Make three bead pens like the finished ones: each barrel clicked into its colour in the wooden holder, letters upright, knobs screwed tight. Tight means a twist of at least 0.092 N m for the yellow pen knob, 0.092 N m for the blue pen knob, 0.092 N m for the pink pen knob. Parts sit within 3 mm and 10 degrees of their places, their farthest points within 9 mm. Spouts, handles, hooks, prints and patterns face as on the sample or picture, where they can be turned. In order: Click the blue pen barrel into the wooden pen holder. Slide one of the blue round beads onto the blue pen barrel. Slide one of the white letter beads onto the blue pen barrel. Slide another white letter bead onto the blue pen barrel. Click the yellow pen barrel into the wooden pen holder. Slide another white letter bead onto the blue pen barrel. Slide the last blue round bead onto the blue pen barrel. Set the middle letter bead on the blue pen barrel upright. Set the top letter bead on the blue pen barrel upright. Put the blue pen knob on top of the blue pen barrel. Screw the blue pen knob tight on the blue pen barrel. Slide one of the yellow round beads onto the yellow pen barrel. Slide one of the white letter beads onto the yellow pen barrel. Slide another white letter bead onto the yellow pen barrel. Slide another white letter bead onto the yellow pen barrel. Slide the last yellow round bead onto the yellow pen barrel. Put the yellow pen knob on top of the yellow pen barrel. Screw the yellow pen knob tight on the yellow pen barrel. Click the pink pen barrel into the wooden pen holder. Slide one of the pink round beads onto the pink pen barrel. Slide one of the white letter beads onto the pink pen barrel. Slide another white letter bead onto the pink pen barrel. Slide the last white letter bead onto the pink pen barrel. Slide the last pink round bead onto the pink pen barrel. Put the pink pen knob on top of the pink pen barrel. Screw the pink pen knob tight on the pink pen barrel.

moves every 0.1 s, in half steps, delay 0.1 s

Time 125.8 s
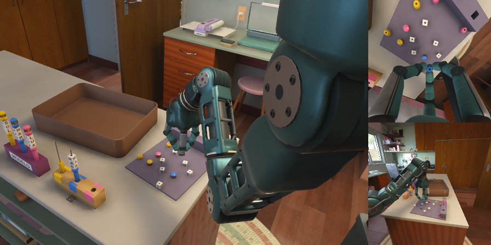C534 R501621400501600500591499459012t500485652i513508653m489506652e526601341

R400464470501474502500
R397468469498472501500
R397472469498472501500
R395472469498472501500
R395474469501472502500i491496495m506497497
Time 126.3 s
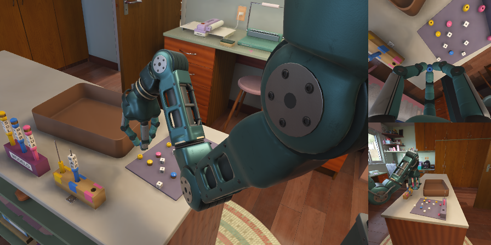C534 R474611393501600500598499483012t500485652i513508653m489506652e513596345

R394476467501472502500
R396478467501474502500
R394478467500472500500
R405482472500474500500i491496496
R421486478499480503500
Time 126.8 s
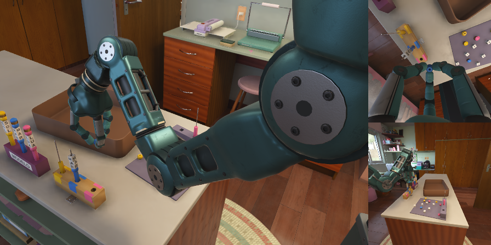C534 R446604384501600500600499508012t500485652i513507652m489507652e496587347

R446492484499486503500i491496496
R469496489501492502500i491496496m506497497
R485498494501496502500i491496496
Ri490496495
Ri490496495m506497497
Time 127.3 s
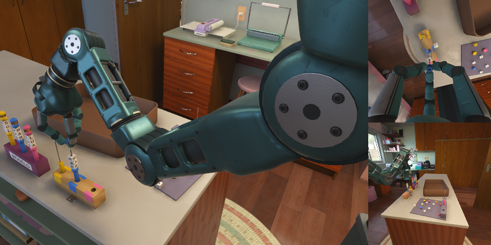C534 R435602381500600500598500517012t500485652i513507653m489507652e491584347

Ri490496495m506497497
Ri491497496m506497497
Ri490497496
R500502500i490497496
Ri490497495
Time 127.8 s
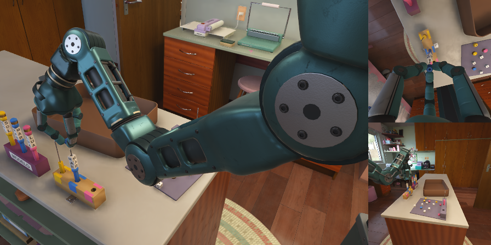C534 R435602381500600500598500518012t500485652i513507653m489507653e491584347

Ri490497495
R500508500i490497495
R502520499501500502500t500507497i491497496
R503526497i491497496
R501522497501500502500i490497496
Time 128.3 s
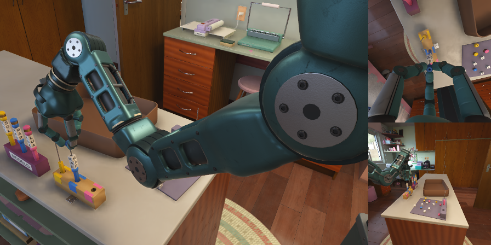C534 R435605381499600500598501518012t500485652i513507653m489507653e493585346

R500518500i490497496
R500516500i490497495
R500512500i490497495
Ri490497495
R500504500i490497496
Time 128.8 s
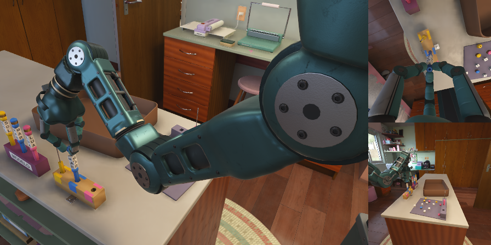C534 R435608381499600500598501518012t500485652i513507653m489507653e494587345

Ri490497496
Ri490497496
R500506500i490497495
R500516500i490497495
R500522500i490497495
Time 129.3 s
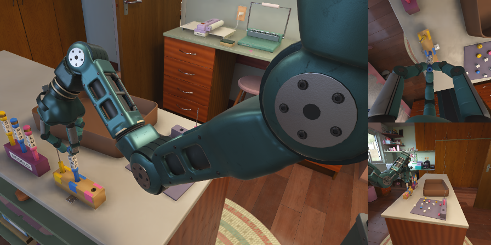C534 R435610381499600500598501518012t500485652i513507653m489507653e494587344

R500518500i490497495
R500512500i490497496
Ri490497496
Ri490497496
Ri490497495
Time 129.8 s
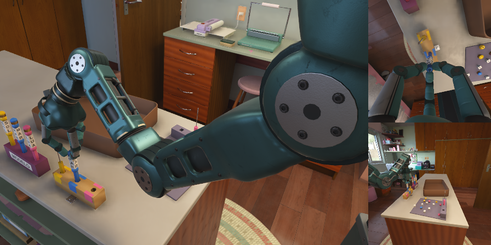C534 R435612381498600500598501518012t500485652i513507653m488507653e495588344

Ri490497495
Rt500503499i495499498m503498499
Rt500501500i500500501m501500500
Rt500499500i501500500m499500500
Rt500498500i501501500m499501500
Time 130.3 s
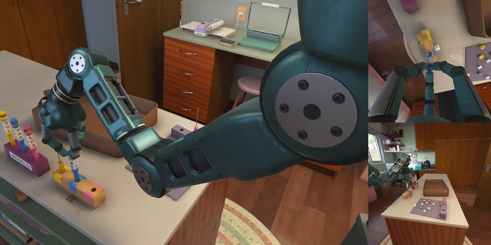C534 R436612381499600500598501518014t500484653i514508653m488507653e495588344

Rt500498499i502501499m498501499
Rt500497500i502501500m497502500
Rt500493500i507504500m492504500
Ri506503500
hold
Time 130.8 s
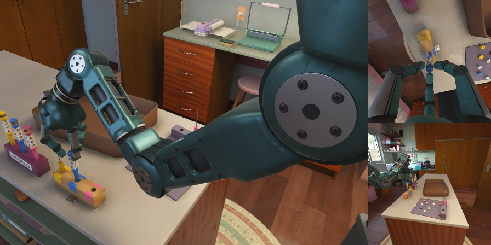C534 R435612381499600500598501518028t500477653i519511653m481511653e495588344

Ri501501500
hold
hold
R500506500500492500500
R498510501499484498500
R499512503499480498500
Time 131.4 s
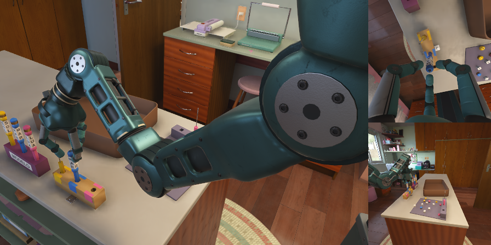C534 R435613381499600500597501523031t500476653i521512653m479512653e494588344

R499514503499482498500
R498522501
R500532500500496500500
R500530500
R500520500
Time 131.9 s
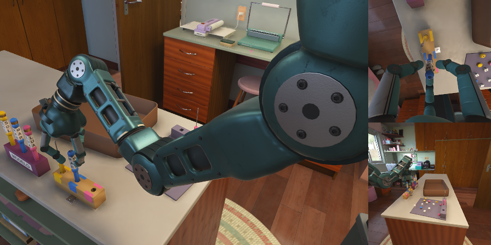C534 R435619381500600500595500531031t500476653i521512653m479512653e495588344

R500510500
hold
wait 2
Rt500506500i495497500m505497500
hold
Rt500506500i495497500m505497500
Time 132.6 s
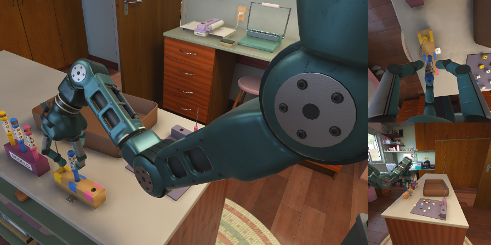C534 R435620381500600500595500531029t500477653i520511653m480511653e495588344

Rt500506500i495497500m505497500
Rt500505500i495497500m505497500
Rt500506500i495497500m505497500
Rt500500499i495497499m501500499
Rt500504498i496498498m505497497
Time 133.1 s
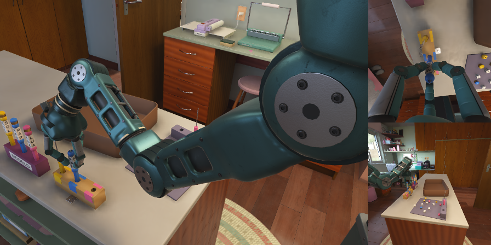C534 R435619381500600500595500531014t500485654i513507653m486508654e495588344

Rt500507496i493496495m510494494
Rt500506498i495497497m508495497
R500502500500504500500
R500502500500510500500i496498498
R500502500500516500500m507495496
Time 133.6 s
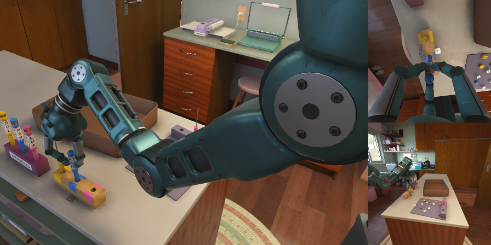C534 R435620381500600500596500529013t500485653i511507653m486508654e495589344

R500502500500522500500
R499502498500522500500
R500502500500516500500
R500502500500510500500
R500502500500508500500
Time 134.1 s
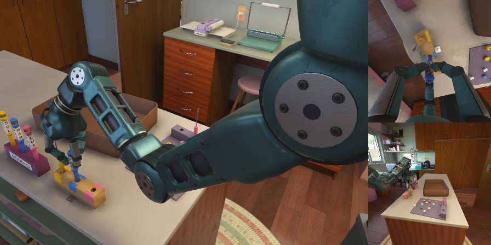C534 R435620381500600500599500515013t500485653i512507653m486508653e496590342

hold
hold
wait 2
Rt500503499i498499499m503497498
Rt500499500i499500500m501500500
Ri501500500m499500500
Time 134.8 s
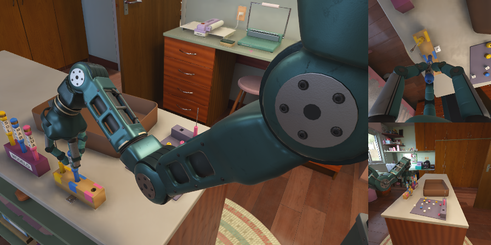C534 R435620381500600500599500511013t500485653i512507653m486508653e496590342

Rt500498500i502501500m499501500
Rt500498500i502501500m498501500
Rt500497500i503502500m498501500
Rt500493499i507504499m494504499
Ri507504500m495503499
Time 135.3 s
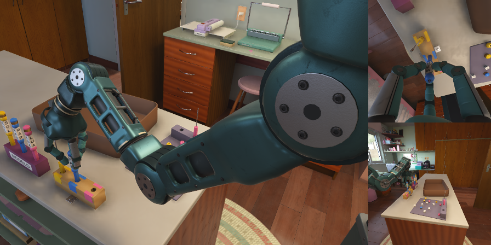C534 R435619381500600500599500511019t500482653i514508653m484509654e496590342

Ri505503500
hold
hold
hold
R500496500500508500500
R500488500500516500500
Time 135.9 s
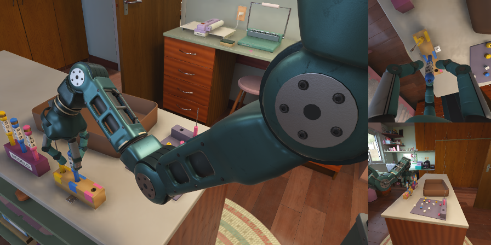C534 R435619381500600500599500511032t500476652i521512652m479512653e496590342

R500486500500518500500
R499488498500514500500
R499492498502510499500
R500498500502506499500
hold
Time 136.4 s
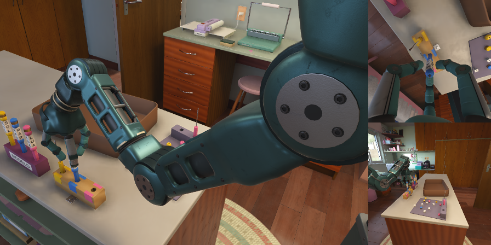C534 R435616381500600500600500498032t500476652i521512652m479512653e496590341

hold
Rt500505500i496497500m505497500
hold
Rt500505500i496497500m505497500
Rt500505500i495497500m505497500
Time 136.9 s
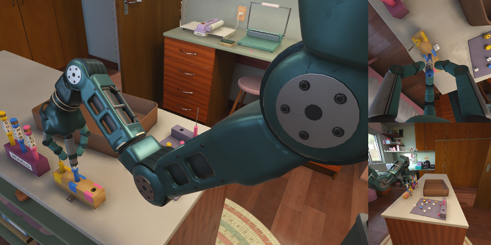C534 R435616381500600500600500497022t500481652i517510653m483510653e496590341

Rt500505500m505497500
Rt500505500i495497500m505497500
Rt500500499i495497500m501499500
Ri497499500m501500499
Rt500505498i496498497m507496496
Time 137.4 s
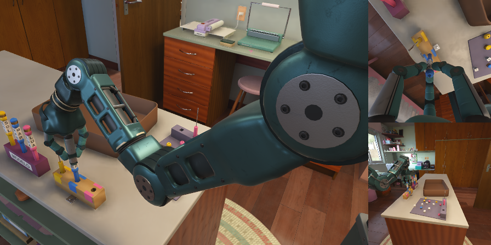C534 R435616381500600500600500497015t500483652i512507653m486508654e496590341

Rt500508498i495497497m509495496
R500502500500496500500t500506498i496498497m507496497
R500502500500490500500
R500502500500486500500t500505498m506496497
R500502500500484500500m506496497
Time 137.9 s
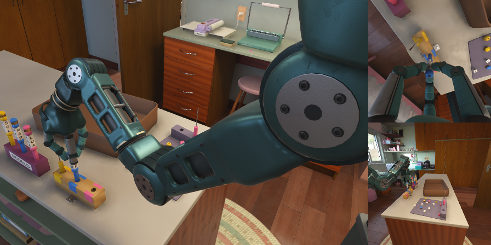C534 R435616381500600500600500503013t500485653i512507652m487508653e496590342

R500502500500486500500
R500502500500490500500
hold
hold
hold
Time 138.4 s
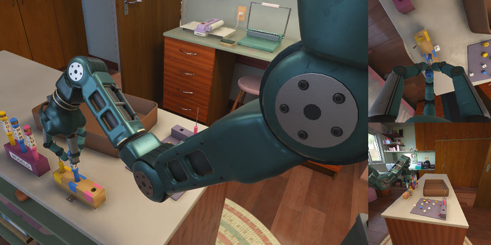C534 R435616381500600500599500511013t500484653i512507652m487508653e495589342

Rm506495497
Rm506495497
Ri497498499m506495497
Rm506495497
Rt500503499i498499499m503497499
Rt500500499i500500499m499500500
Rt500499500i501500500
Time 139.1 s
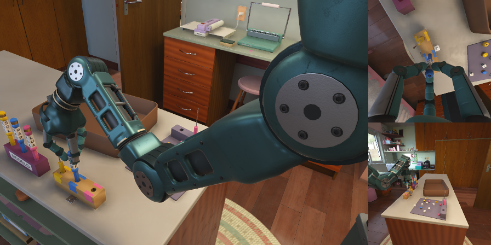C534 R435616381500600500599500511014t500484653i512507652m486508654e495589342

Rt500498500i501501500m499501500
Rt500498500i502501500m498501500
Rt500497500i503502500m497501500
Rt500494500i507504500m493504499
Rm495503499
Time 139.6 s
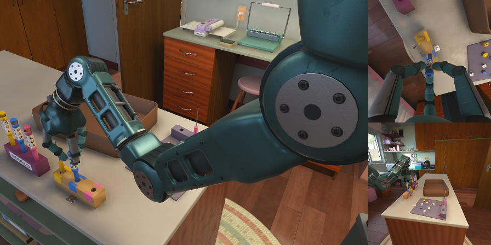C534 R435616381500600500599500511023t500479653i516509652m483510653e495589342

Ri505503500
hold
R500492500
R500476500
R498464501
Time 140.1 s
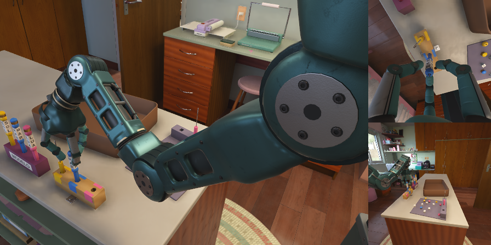C534 R435615381500600500599500511031t500476653i520512652m479512653e495589342

R500460500
R500468500
R500484500
hold
hold
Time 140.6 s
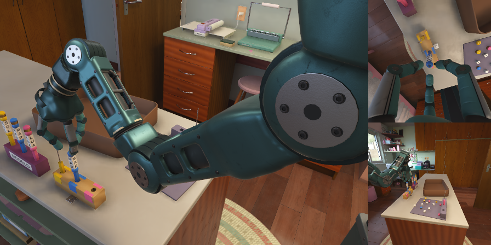C534 R435607381500600500599500511033t500475653i521512652m479512652e493586345

Rt500498500i502501500m498501500
hold
Rt500498500i502501500
Rt500498499i502501500m498501500
Rt500498499i502501500
Rt500497500i502501500m498501500
Rt500496500i503502500m498501500
Rm498501500
Rt500498500i502501500m498501500
Rm498501500
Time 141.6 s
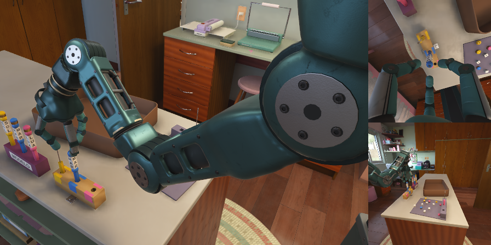C534 R435607381500600500599500511043t500469652i526515652m475514653e493586345

hold
hold
R514492504
R532484508500502500500
R561494518500504500500
R586510524497504499500
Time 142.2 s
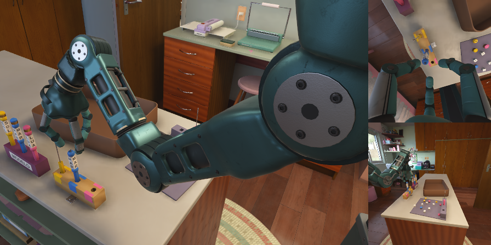C534 R440605382500600501600500510045t500469652i526515652m474515653e494587345

R597524527497506499500
R599532526500506500500
R599540526500506500500
R597544527499506498500
R595548526499506498500
